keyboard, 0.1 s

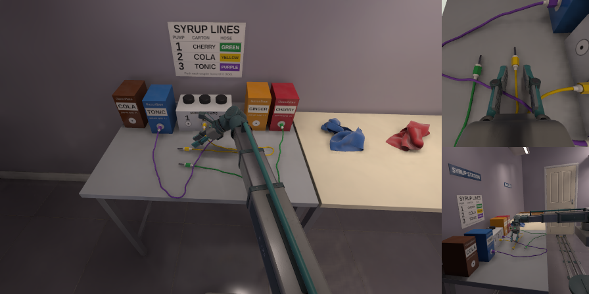R -115 643 696, -77 63 2, 3 0 100, 30. Base. Head 2 44. Camera 1523, 0 70 72, 100 0 0

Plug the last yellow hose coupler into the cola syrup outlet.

> a5 f2
